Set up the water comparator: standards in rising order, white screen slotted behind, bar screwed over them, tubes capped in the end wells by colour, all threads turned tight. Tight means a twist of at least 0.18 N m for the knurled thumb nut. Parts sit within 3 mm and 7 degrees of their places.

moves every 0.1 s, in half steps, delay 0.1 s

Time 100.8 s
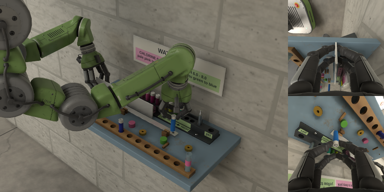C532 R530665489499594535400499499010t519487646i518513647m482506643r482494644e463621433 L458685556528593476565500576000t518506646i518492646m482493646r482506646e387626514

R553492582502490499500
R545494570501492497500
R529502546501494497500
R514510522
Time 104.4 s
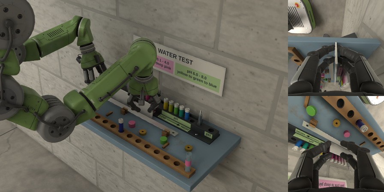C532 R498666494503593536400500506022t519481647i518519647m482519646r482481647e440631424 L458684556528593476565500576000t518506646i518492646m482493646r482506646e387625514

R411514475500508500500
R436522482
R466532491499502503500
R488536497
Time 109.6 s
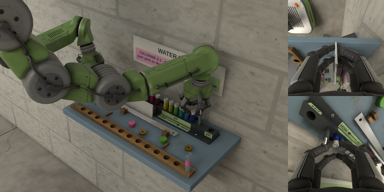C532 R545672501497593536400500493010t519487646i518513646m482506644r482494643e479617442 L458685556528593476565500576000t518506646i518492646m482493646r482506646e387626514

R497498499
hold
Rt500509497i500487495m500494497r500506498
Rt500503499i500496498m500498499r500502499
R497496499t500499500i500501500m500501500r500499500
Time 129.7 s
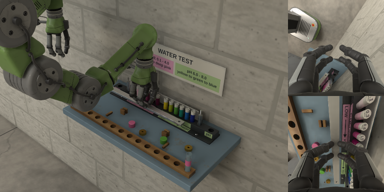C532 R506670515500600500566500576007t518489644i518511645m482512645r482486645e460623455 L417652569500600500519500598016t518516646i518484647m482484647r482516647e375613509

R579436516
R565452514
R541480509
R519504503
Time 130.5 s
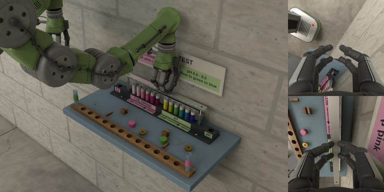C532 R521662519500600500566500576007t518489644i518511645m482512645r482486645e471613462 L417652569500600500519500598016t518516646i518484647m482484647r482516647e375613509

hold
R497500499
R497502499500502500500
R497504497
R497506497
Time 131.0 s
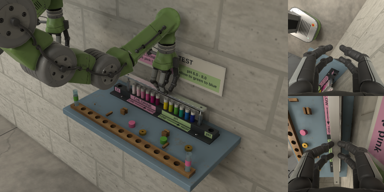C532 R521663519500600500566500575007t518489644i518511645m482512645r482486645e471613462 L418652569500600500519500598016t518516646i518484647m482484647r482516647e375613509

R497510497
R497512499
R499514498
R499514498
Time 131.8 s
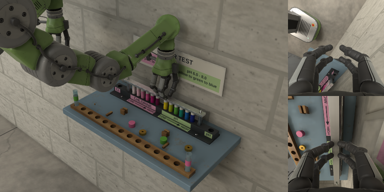C532 R521669519500600500566500575007t518489644i518511645m482512645r482486645e470615461 L418652569500600500519500598016t518516646i518484647m482484647r482516647e375613509

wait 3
Rt500512493i500478487m500479488r500524487
R498496496t500496500i500499498m500499498r500504497
R498494496t500485502i500515501m500514502r500488501
R497484497t500483503i500518502m500518502r500485501
R496474495500498500500i500517502r500485502
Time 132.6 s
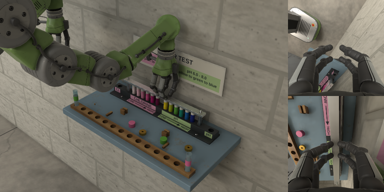C532 R521668519500600500566500575021t518480645i518517645m482517645r482482645e470614461 L418652569500600500519500598016t518516646i518484647m482484647r482516647e375613509

R488476481500490500500t500495501i500507501m500508501r500493501
R479488466500480500500t500499500m500502500
R470500450500460500500
R468508440500440500500r500501500
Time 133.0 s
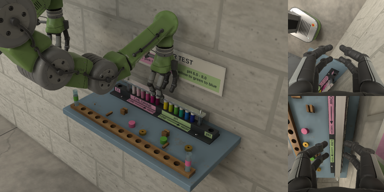C532 R518664515500600501558499581040t518472647i518528646m482528646r482471647e466618456 L417652569500600500519500598016t518516646i518484647m482484647r482516647e375613509

R471518443498424501500
R478528453498414501500
R482534462498412501500
R480534463498412501500
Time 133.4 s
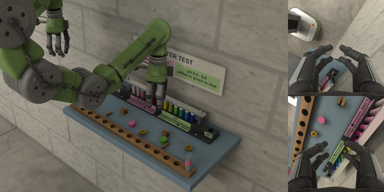C532 R513669504500600501506499600040t518472647i518528646m482528646r482472647e461624448 L417652569500600500519500598016t518516646i518484647m482484647r482516647e375613509

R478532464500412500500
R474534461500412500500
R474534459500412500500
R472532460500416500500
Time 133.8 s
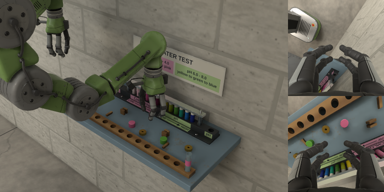C532 R508676496500600500446500584040t518472647i518528646m482528646r482472647e454628441 L418652569500600500519500598016t518516646i518484647m482484647r482516647e375613509

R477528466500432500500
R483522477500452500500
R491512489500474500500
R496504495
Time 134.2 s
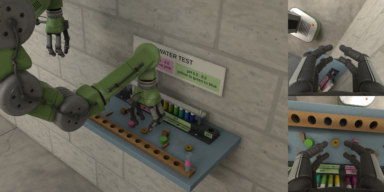C532 R504682490500600500415500553040t518472647i518528646m482528646r482472647e450630436 L417652569500600500519500598016t518516646i518484647m482484647r482516647e375613509

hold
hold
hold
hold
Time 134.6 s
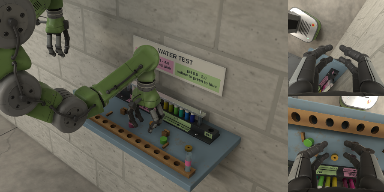C532 R504682490500600500414500552040t518472647i518528646m482528646r482472647e450630436 L417652569500600500519500598016t518516646i518484647m482484647r482516647e375613509

hold
R503496507500484500500
R507494517499466498500
R509494527499444498500
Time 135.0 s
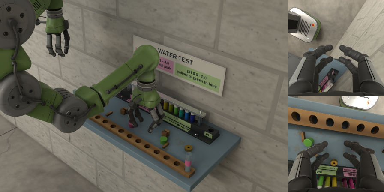C532 R505681491500600500411500545040t518472647i518528646m482528646r482472647e451629437 L417652569500600500519500598016t518516646i518484647m482484647r482516647e375613509

R512498532500428500500
R514498538500418500500
R512498534500420500500
R509500527502436499500
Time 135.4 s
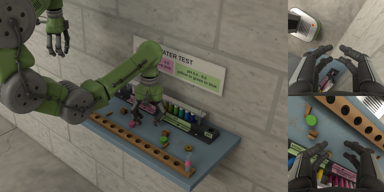C532 R507681498500600499400500495040t518472647i518528646m482528646r482472647e455626443 L417652569500600500519500598016t518516646i518484647m482484647r482516647e375613509

R507502517502456499500
R502502506502476499500
R500500500
hold
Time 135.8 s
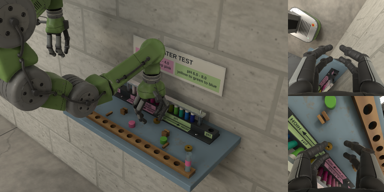C532 R509682502500600500405500467040t518472647i518528646m482528646r482472647e456625445 L417652569500600500519500598016t518516646i518484647m482484647r482516647e375613509

hold
R503482501500508500500
R506466504503520501500
R512462508510546502500
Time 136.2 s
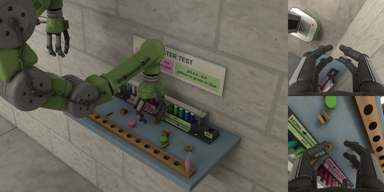C532 R509680502500600500404500471040t518472647i518528646m482528646r482472647e457624445 L417652569500600500519500598016t518516646i518484647m482484647r482516647e375613509

R517472510516572502500
R523482512517586499500
R524490509516588497500
R521502508515584496500
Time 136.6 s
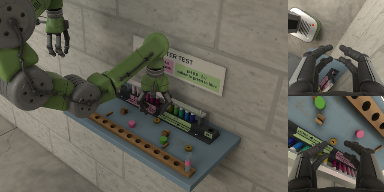C532 R513675505503599510402500522040t518472647i518528646m482528646r482472647e458626444 L417652569500600500519500598016t518516646i518484647m482484647r482516647e375613509

R517514508515578494500
R509528507510554493500
R503534503507528495500
R502524499503512497500
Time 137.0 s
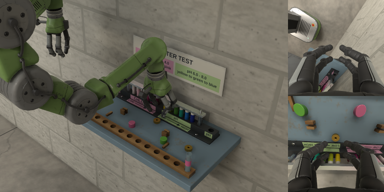C532 R517678507512598515421500562040t518472647i518528646m482528646r482472647e456629442 L417652569500600500519500598016t518516646i518484647m482484647r482516647e375613509

hold
R499500498500500500500
hold
hold
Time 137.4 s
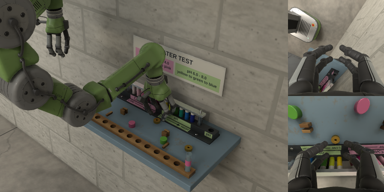C532 R517681507514598516425500566040t518472647i518528646m482528646r482472647e455630442 L417652569500600500519500598016t518516646i518484647m482484647r482516647e375613509

R498510496
R498522494
R498524494
R498516496
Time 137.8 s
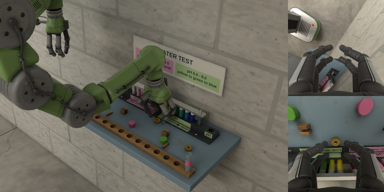C532 R517685506514598516425500566040t518472647i518528646m482528646r482472647e455631441 L417652569500600500519500598016t518516646i518484647m482484647r482516647e375613509

R499508498
hold
hold
Rt500503500i500498500m500498500r500503500
Rt500509500i500492500m500492500r500508500
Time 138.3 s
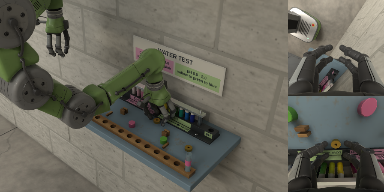C532 R517686506514598516425500566039t518472647i518528646m482528646r482473647e455631441 L417652569500600500519500598016t518516646i518484647m482484647r482516647e375613509

Rt500512500i500488500m500489500r500512500
Rt500512500i500488500m500489500r500512500
Rt500505500i500495500m500494500r500505500
Rt500500499i500501500m500496501r500504500
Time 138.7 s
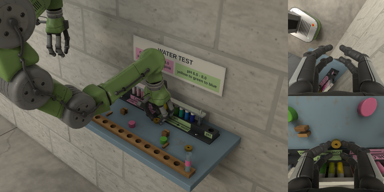C532 R517686506514598516425500566021t518483647i518520647m482517646r482485647e455631441 L417652569500600500519500598016t518516646i518484647m482484647r482516647e375613509

Rt500504499i500495499m500498500r500503499
Rt500510497i500487496m500491497r500511496
Rt500515495i500480493m500484493r500517493
Rt500516493i500478491m500484492r500517492
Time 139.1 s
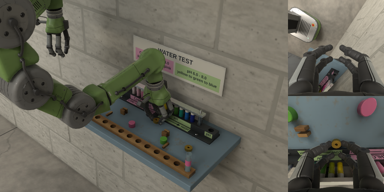C532 R517686506514598516425500566019t518484647i518519647m482508644r482494643e455631441 L417652569500600500519500598016t518516646i518484647m482484647r482516647e375613509

R499496498t500516493i500477490m500488494
R499480498i500477491m500490495r500510495
R500458500
R499428503500496500500
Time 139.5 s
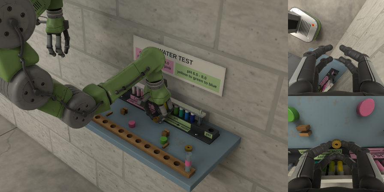C532 R517682506514598516425500566018t518485647i518519647m482507643r482496643e455630441 L418652569500600500519500598016t518516646i518484647m482484647r482516647e375613509

R492410508500490500500
R479414527500468500500
R464434548500444500500
R452460566500424500500
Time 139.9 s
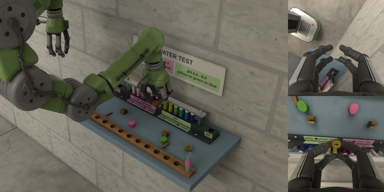C532 R513666512510598519412500548018t518485647i518519647m482507643r482496643e457625445 L417652569500600500519500598016t518516646i518484647m482484647r482516647e375613509

R446480573498414501500
R445488576500408500500
R445490574501408502500
R443492570501408502500
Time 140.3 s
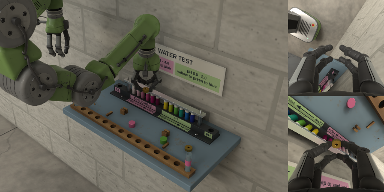C532 R503663526499598520400500494018t518485647i518519647m482507643r482496643e458621452 L417652569500600500519500598016t518516646i518484647m482484647r482516647e375613509

R442490568502408499500
R443490566502410499500
R446490562502410499500
R451490558503416501500
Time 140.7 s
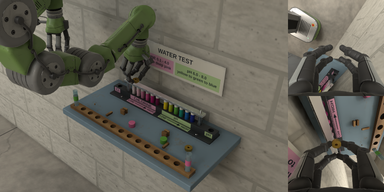C532 R490661542485598514430500428018t518485647i518519647m482507643r482496643e460610467 L417652569500600500519500598016t518516646i518484647m482484647r482516647e375613509

R459494550500426500500
R471500534500450500500
R485508515502472499500
R494508502
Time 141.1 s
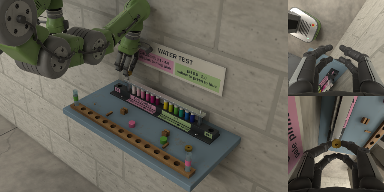C532 R483662550481598507463499407018t518485647i518519647m482507643r482496643e460602476 L417652569500600500519500598016t518516646i518484647m482484647r482516647e375613509

hold
hold
hold
hold
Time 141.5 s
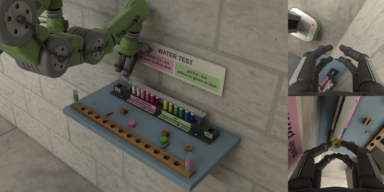C532 R483662550481598508464500407018t518485647i518519647m482507643r482496643e460602476 L417652569500600500519500598016t518516646i518484647m482484647r482516647e375613509

R499500498t500518493i500473489m500487494r500513494
R500504500t500520491i500470486m500483491r500517491
R499508498t500521491
R501512497t500520491r500516491
R500512496t500519491i500472487m500485492r500514492
